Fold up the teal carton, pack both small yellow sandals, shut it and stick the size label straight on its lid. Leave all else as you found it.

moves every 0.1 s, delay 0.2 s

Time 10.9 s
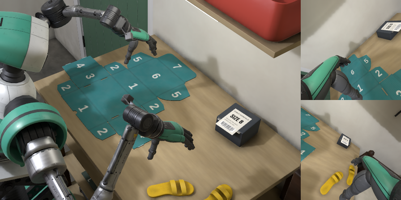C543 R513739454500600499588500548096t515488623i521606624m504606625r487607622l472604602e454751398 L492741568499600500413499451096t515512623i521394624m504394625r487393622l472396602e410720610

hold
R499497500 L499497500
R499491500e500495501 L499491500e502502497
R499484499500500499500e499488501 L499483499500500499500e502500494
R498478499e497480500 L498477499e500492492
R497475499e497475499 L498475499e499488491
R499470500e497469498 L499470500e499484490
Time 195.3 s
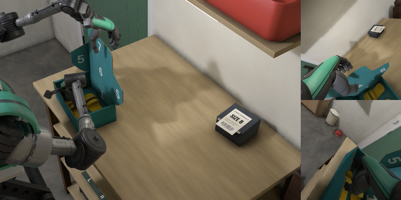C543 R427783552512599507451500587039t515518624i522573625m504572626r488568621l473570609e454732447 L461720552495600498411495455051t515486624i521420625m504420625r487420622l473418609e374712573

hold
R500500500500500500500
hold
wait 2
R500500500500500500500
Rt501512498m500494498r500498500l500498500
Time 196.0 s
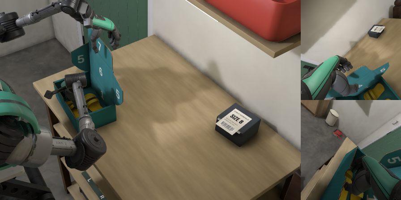C543 R427783552511599507451499587039t515519624i521572625m504572626r488568621l473570609e454732447 L461720552495600498411495455051t515486624i521420625m504420625r487420622l473418609e374712573

hold
hold
Rt501509499i499493499m500499500l500499500
Rt501504500i500496500
Rt500499500i500499500m500501500r500501500l500501500
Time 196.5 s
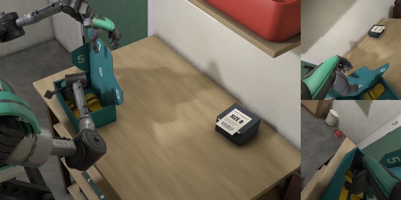C543 R427783552511599508451499587033t515522624i521572625m504567624r488566621l473569609e454732447 L462720552495600498411495455051t515486624i521420625m504420625r487420622l473418609e374712573

Rt500498500i500501500m500502500r500502500l500502500
Rt500498500i500502500m500503500r500503500l500503500
Rt500498500i500503500m500504500r500503500l500503500
Rt500496500i500504500m500504500r500504500l500504500
Rt500491500i500511500m500512501r500513500l500512500
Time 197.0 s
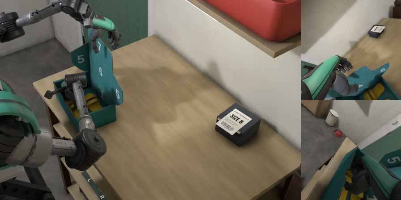C543 R427783552511599507451499587037t515519624i521573625m504570624r488568621l473571609e454732447 L461720552495600498411495455051t515486624i521420625m504420625r487420622l473418609e374712573

Rt500486500i500519500m500517501r500515501l500516500
Rt500483501i500519500m500519501r500518501l500517498
Rt501482500i500516500m500518500r500520500l500515496
Rm500512500r500515499
Ri500503500r500509499l499507497
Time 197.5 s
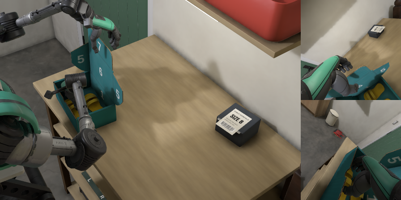C543 R427783552511599507451499587076t514501625i521595625m504591625r488589623l473591608e454732447 L461720552495600498411495455051t515486624i521420625m504420625r487420622l473418609e374712573

Rt500499500
Rm500501500
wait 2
R500498500
R501495500499500499500
R501484499
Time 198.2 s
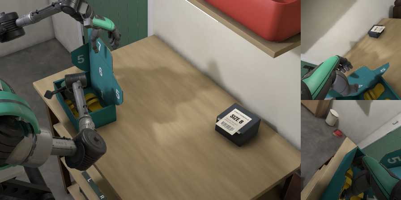C543 R427783552511599507451499587092t515493624i521600625m504600625r488601622l472600605e454732447 L461720552495600498411495455051t515486624i521420625m504420625r487420622l473418609e374712573

R500470497
R502458495
R504453492
R507458487500503502500
R511468482499507505500
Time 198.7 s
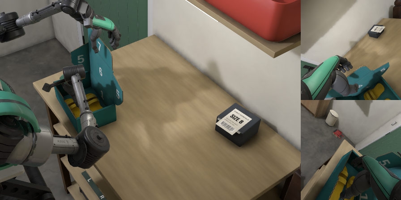C543 R428769550512599507451500587092t515493624i521600625m504600625r488601622l472600605e459728446 L461720552495600498411495455051t515486624i521420625m504420625r487420622l473418609e374712573

R515479476498511507500
R517487472497514509500
R519493469497516510500
R520494468497516510500
R520494468497516509500
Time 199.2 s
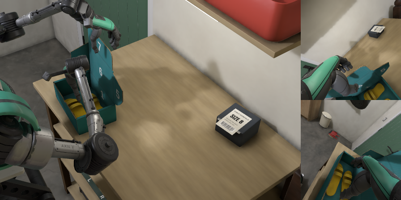C543 R433757540504600504464498593092t515493624i521600625m504600625r488601622l472600605e464728438 L461720552495600498411495455051t515486624i521420625m504420625r487420622l473418609e374712573

R519494469497516509500
R519494469497516510500
R520494468497516510500e505499464
R522495469498515510500
R524496471500515511500
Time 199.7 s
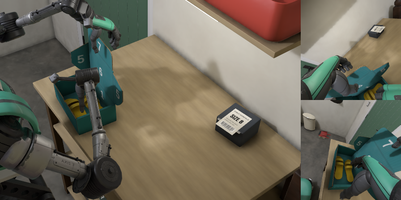C543 R442754524488599501493498600092t515493624i521600625m504600625r488601622l472600605e467731420 L461720552495600498411495455051t515486624i521420625m504420625r487420622l473418609e374712573

R525497473501514512500
R527498473502513513500
R529498474503513513500
R529499474503513513500
R529499475503513513500
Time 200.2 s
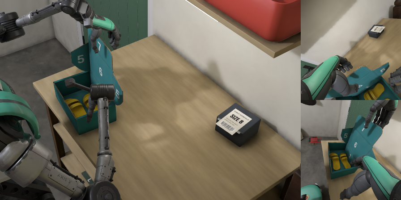C543 R454752509469595508519498598092t515493624i521600625m504600625r488601622l472600605e466730400 L461720552495600498411495455051t515486624i521420625m504420625r487420622l473418609e374712573

R528499476503514513500
R529500484504514512500
R530502495505514512500
R531504507506514511500
R531504517507514511500
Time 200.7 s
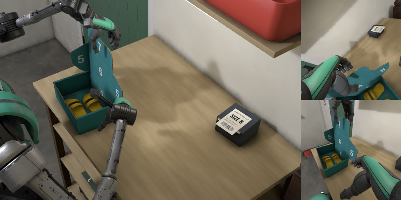C543 R470751498451583525545499589092t515493624i521600625m504600625r488601622l472600605e462727382 L461720552495600498411495455051t515486624i521420625m504420625r487420622l473418609e374712573

R531504522507514510500
R531504524507514510500
R528504524507514509500
R524504525508515509500
R521503526509515508500
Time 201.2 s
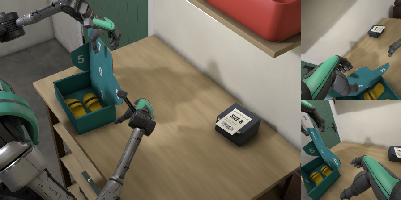C543 R485752508444568548565500576092t515493624i521600625m504600625r488601622l472600605e461733391 L462720552495600498411495455051t515486624i521420625m504420625r487420622l473418609e374712573

R517503527509514507500
R513502524508512506500
R509501518506510504500
R505500510503506502500
R501500504
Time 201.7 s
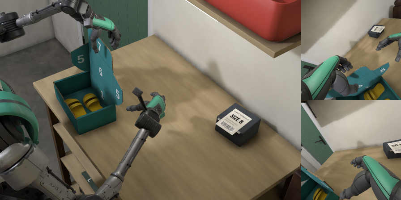C543 R495753522450552569581500559092t515493624i521600625m504600625r488601622l472600605e458738400 L462720552495600498411495455051t515486624i521420625m504420625r487420622l473418609e374712573

hold
hold
Lt500499500r500501500
Lt500495500i500505500m500505500r500505500l500505500
Lr500505500
Lt500495500i500505500m500505500r500505500l500505500
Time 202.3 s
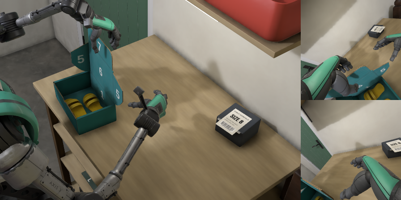C543 R496753524452550572583500556092t515493624i521600625m504600625r488601622l472600605e457739401 L461720552495600498411495455048t515485624i521421625m504421625r487421622l473419609e374712573

Lt500496500i500504500m500505500r500505500l500505500
Lt500497500i500504500m500505500r500506500l500505500
Lt500497500i500504500m500505500r500505500l500505500
Lt500497500i500504500m500505500r500506500l500505500
Lt500497500i500504500m500505500r500506500l500505500
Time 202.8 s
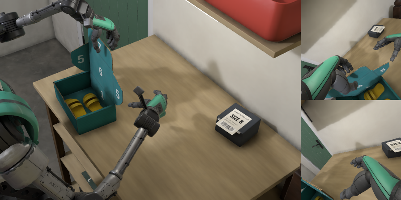C543 R496753524452550572583500556092t515493624i521600625m504600625r488601622l472600605e457739401 L461720552495600498411495455034t515479624i521429625m504430625r487430622l473428609e374712573

Lt499496500i500504500m500505500r500506500l500505500
Lt499496500i500504500m500505500r500506500l500505500
Lt500496500i500504500m500505500r500506500l500505500
Lt500496500i500504500m500505500r500506500l500505500
Lt500496500i500504500m500505500r500506500l500505500
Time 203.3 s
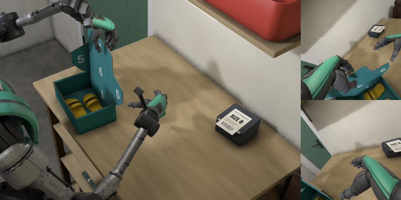C543 R496753524452550572583500556092t515493624i521600625m504600625r488601622l472600605e457739401 L461720552495600498411495455022t515473624i521435625m504438625r487440622l473436609e374712573

Lt500496500i500504500m500505500r500506500l500505500
Lt500496500i500504500m500505500r500505500l500505500
Lt500495500i500504500m500505500l500505500
Lt500495500i500504500m500505500l500505500
Lt500495500i500505500
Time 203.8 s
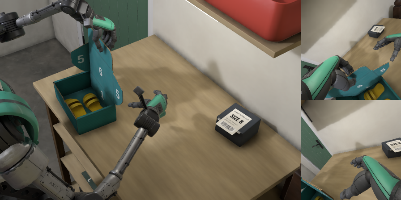C543 R496753524452550572583500556092t515493624i521600625m504600625r488601622l472600605e457739401 L461720552495600498411495455008t515467624i521441625m504446626r487448622l473444609e374712573

Lt500495500i500505500
Lt499500500i500505500
Lt500496499i500501500m500502499r500504500l500503500
Lt501488496i500504498m500505498
Lt502480493i500507496m500506497l500503500
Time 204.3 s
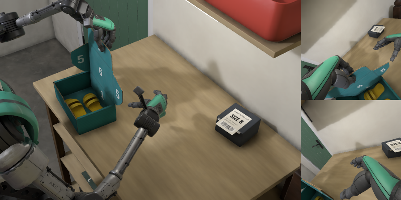C543 R496753524452550572583500556092t515493624i521600625m504600625r488601622l472600605e457739401 L461720552495600498411495455001t515464625i521447626m504448626r487449622l473448609e374712573

Lt502480492i499508496m500506497r501505498
Lt502480492m501507496
Li499508497r501506497
hold
Lm500507497r501504498
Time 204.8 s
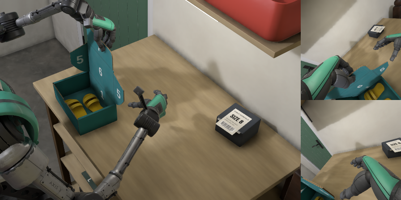C543 R496753524452550572583500556092t515493624i521600625m504600625r488601622l472600605e457739401 L461720552495600498411495456000t515461624i520448625m504449625r487451622l473451609e374712573

hold
L500500500
L500501500
L500503500
L500504500
hold
L500504500
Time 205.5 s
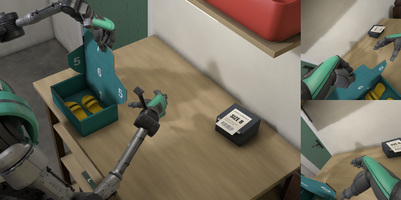C543 R496753524452550572583500556092t515493624i521600625m504600625r488601622l472600605e457739401 L462720552496600498411495455000t515461624i520447625m504450626r487452622l473451609e374712573

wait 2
R499500510500498500500
R496500519500495500500
R490500525500493500500
R486500523500494500500
R480500510
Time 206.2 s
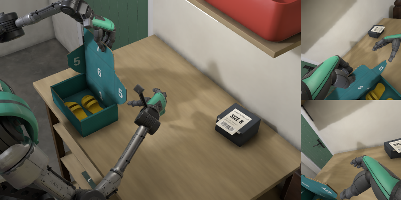C543 R495753528449550569580500560092t515493624i521600625m504600625r488601622l472600605e459739407 L462720552496600498411495455000t515461624i520448625m504450625r487452622l473451609e374712573

R473500497500501500500 L500503499
R468501492500504500500t506506502
R467500494501505500500t506507503
R468500499501506500500t506508503e480511488
R469500505501507501500t506508503e477514496
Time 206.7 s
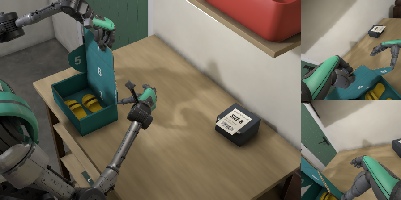C543 R483753529447551568579500561096t512488623i521600625m504600625r488601622l472600605e454741403 L461720553495600498411495455000t515461624i520448625m504450626r487452622l473451609e373712573

R471500512501508501500t506507502e473517508
R475499519500509500500t506507502e470518518
R482498525500510500500 Lt501481493
R489499528500511500500
R497500529500511500500t503505501e482508531
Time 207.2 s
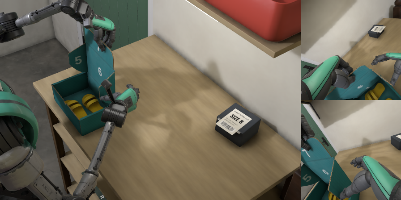C543 R469753534456550574586500551093t516492624i521600625m504600625r488601622l472600605e441749408 L461720553496600498411495455000t515461624i520448625m504450626r487452622l473451609e373712573

R503499529500512500500t501504500e494502528
R508499527500512500500t500503500e499499526
R509500522500510500500e498498523
Rt500501500e499499512
R499500499500501500500
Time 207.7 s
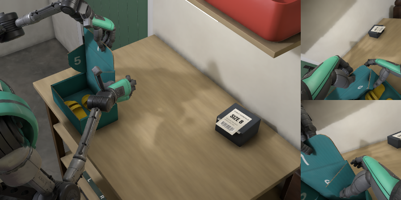C543 R470753549471550582594500533089t517496625i521600625m504600625r488601622l472600605e437750422 L461720553496600498411495455000t515461624i520448625m504450626r487452622l473451609e374712573

R493500481500494500500t499500500
R491499466500489500500t499500500
R502499456500486500500t499500500
R513500456500486501500t499499500
R519500465501489501500t499498500
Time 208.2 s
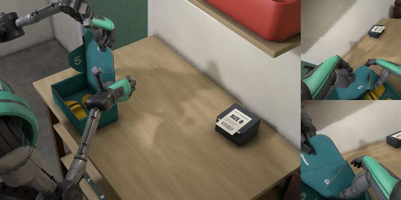C543 R468753541466550579592500540090t516495625i521600625m504600625r488601622l472600605e444748410 L461720553496600498411495455000t515461624i520448625m504450626r487452622l473451609e374712573

R517500477501492500500
R510500489
R504500496
hold
hold
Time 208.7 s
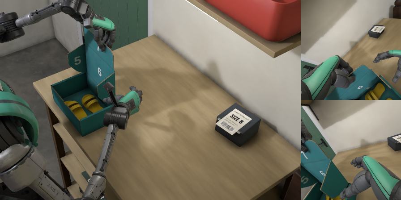C543 R475753528455550574585499553092t515493625i521600625m504600625r488601622l472600605e454740398 L462720553496600498411495455000t515461624i520448625m504450626r487452622l473451609e374712573

hold
R501500500 L501504499
R503500502 L503504500 B498500500
R505500503 L505504502 B495500500
R507500504 L507503503 B492500500
R509499504e509494505 L508503503 B490500500
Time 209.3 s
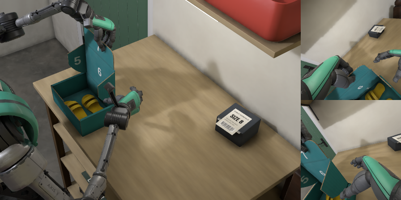C543 R475753529454550574585500553092t515493625i521600625m504600625r488601622l472600605e454740398 L462720553496600498411495455000t515461624i520448625m504450625r487452622l473451609e373712572

R510499505e509494506 L510503504 B488500500
R512500506 L512503505 B486500500
R513501508 L513503506 B485500500
R514500508 L514503507 B484500500
R514500508 L514503507 B484500500
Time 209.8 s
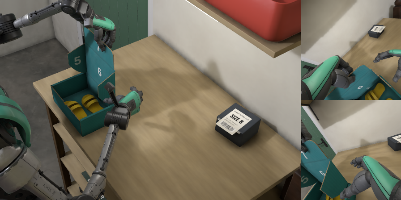C543 R475753528454550574585500553092t515493625i521600625m504600625r488601622l472600605e453737398 L462720553495600498411495455000t515461624i520448625m504450626r487452622l473451609e372711568

R514500508 L515503507 B484500500
R514499508 L514503507 B485500500
R513500507 L513504507 B486500500
R512500506 L512503506 B487500500
R511501505 L511503505 B489500500
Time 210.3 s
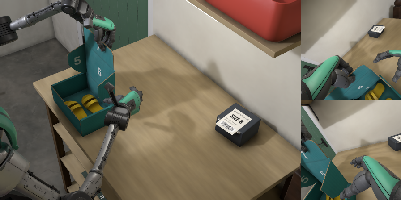C543 R475753528454550574585500553092t515493625i521600625m504600625r488601622l472600605e449735399 L461720553495600498411495455000t515461624i520448625m504450626r487452622l473451609e369710563

R508500505 L509503503 B491500500
R506501503 L507503503 B493500500
R504501502
R502501501499500500500
R501500501 Lt500481492i500508497m501507496
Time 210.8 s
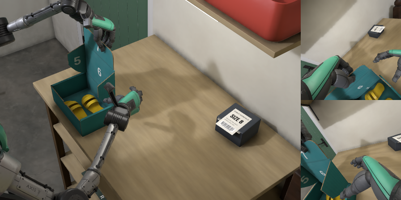C543 R474753528454550574585500553092t515493625i521600625m504600625r488601622l472600605e447734399 L461720553495600498411495455000t515461624i520448625m504450626r487452622l473451609e368710560

L502504500
hold
hold
R500498499499498499500 L499503498501499498500
R500495498497494497500 L498503497503498494500
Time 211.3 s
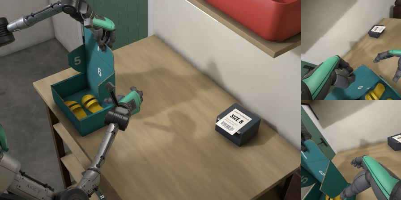C543 R475753528454550573585500553092t515493625i521600625m504600625r488601622l472600605e448734400 L462720553496600498411495455000t515461624i521448625m504450625r487452622l473451609e368710560

R501492497495490495500 L496504496505497490500
R500489495494487494500 L494504495507496487500
R499487494494486494500 L494504494508495485500
R500487494493485493500 L494505494509495485500
R499487495493485493500 L493506494509496484500
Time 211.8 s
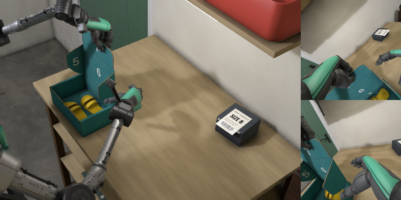C543 R474750526448559562576498565092t515493625i521600625m504600625r488601622l472600605e454727400 L460720552511599507414513451000t515461624i521448625m504450625r487452622l473451609e360714561

R499487496493485493500 L492507494509497484500
R498488500493486494500 L491508493509499484500t500482493l501502499
R497490505493487495500 L491509493509499485500
R494494514494491497500 L491511494510500485500
R490497521496496499500 L491512495510500484500
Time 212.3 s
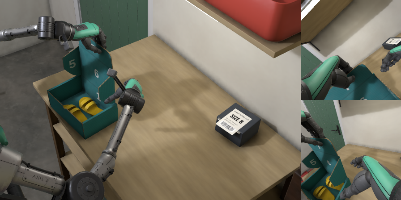C543 R473744523443570542558499581092t515493625i521600625m504600625r488601622l472600605e458721404 L457720550535591522423541452000t515461624i521447625m504450625r487451622l472450610e349718562

R486499522498499500500 L491514495509499484500e473508495
R485499520499500500500 L492515496509499484500
R488500515 L493516497509499484500t500484494i499510496r502506497
R492501510 L493517497509499484500
R496500505 L493517497509499484500
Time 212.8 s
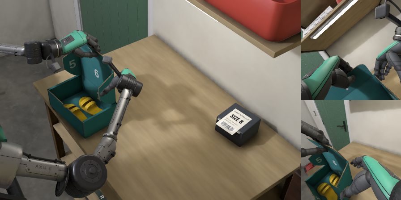C543 R467742531441574532551503586092t515493625i521600625m504600625r488601622l472600605e459718414 L453722546558572537439569462000t515460623i521446626m504449626r487451622l472449610e336721560

R499500503 L494516497509499484500
L494516498509500484500
L495516498509500484500e494510491
L496516498510500484500
L496516499509499484500
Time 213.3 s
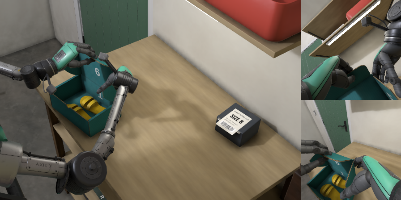C543 R465742534441574532551503586092t515493625i521600625m504600625r488601622l472600605e458718416 L450726545575546548461589476000t515460624i520446625m504449626r488451622l473451609e328727555

L496517499509500484500
R500500500 L497519500508500485500
L498522500507500488500
Ri499498501 L500523500504500491500
L501520501502501495500t501482493i500506497r501506497l499502499
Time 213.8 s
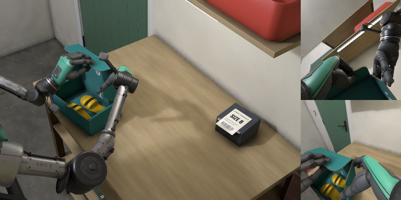C543 R465742534441574532551503586093t515493625i521602625m504600625r488601622l472600605e458718416 L448733543584512553489599494000t515462624i520448625m504449626r487450622l473450609e329734549

Ri499496501 L502515501
L501509501
Ri500497500 Lt502480492i500504499
hold
hold
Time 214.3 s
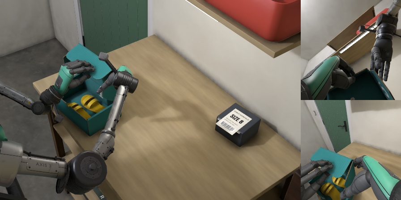C543 R465742534441574532551503586092t515493625i520600626m504600625r488601622l472600605e458718416 L448739543584505553496600498000t514463624i521449624m504448626r487449623l472452609e331736547

hold
hold
R501500501i501498501
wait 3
R502500503500495500500i500499500 L503503501498496501500t501490497i500502499m500505498r501504498
R503501506501491500500 L505503502497492501500t500499500i500501500m500501500r500501500
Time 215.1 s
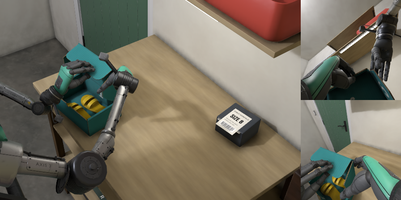C543 R465742534441574532551503586092t515493625i521600626m504600625r488601622l472600605e458718416 L448739543584505553496600498000t514463624i521449625m504448626r487449623l472452609e331736547

R504501509501489500500 L505503502497489501500t500501500i500499500m500499500r500499500l500499500
R505501508501490499500 L505503502497490502500t500501500i500498500m500498500r500499500l500498500
R502500504501494499500i500501500 L502504500496493504500t500502500i500498500m500498500r500498499l500497500
R499500500501498499500 L499505499494497506500t500503500i500497500m500498500r500498499l500496500
R496500496502500499500 L495506496492500509500t501507500i500490500m500491499r501490499l499488501
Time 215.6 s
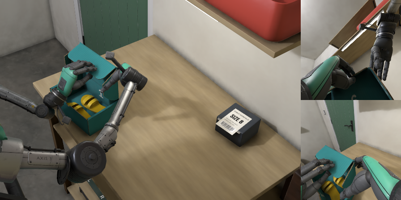C543 R466742537437574524537501593092t515493625i521599626m504600625r488601622l472600605e457717424 L450740544575509565493600493005t514465625i521446625m503445627r487446623l472450608e335740542

R495501494503500499500 L493507493491500511500t501512499i500483499m501484497r500480500l499483501
R493502492504500499500 L492508492490500511500t501514500i500479499m501484498r500479498l500480500
R492502492505500498500 L491508491490500511500t501508500i499483498m501485497r501489499
R491503491506500498500 L489508489490500511500i499489499m501490498r501498499l501492500
R490504490506500497500e498509480 L487510487490500511500i500501501m501495499
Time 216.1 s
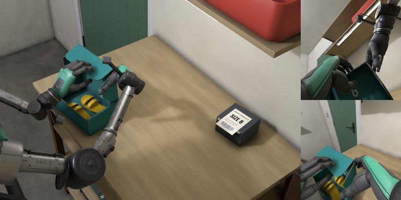C543 R464743534439574527537496593093t515493625i521602625m504600625r488601622l472600605e457719420 L446744541572530563478595480039t515479625i521425624m504425625r487425621l471429609e330740542

R488505488507500497500e497510478 L486512487492500509500i501506502m500501501r500504500
R488506488508500497500i500498500e495512477 L487513487494500507500i501507501m499506502r500505500
R488508488509500497500 L488514488495500506500i500507501m499507502r500505500e493499499
R489509489509500497500 L488514488495501506500i500506500m499508501
R489511489509500497500 L489515489495500506500i500505500m500508500r499500500
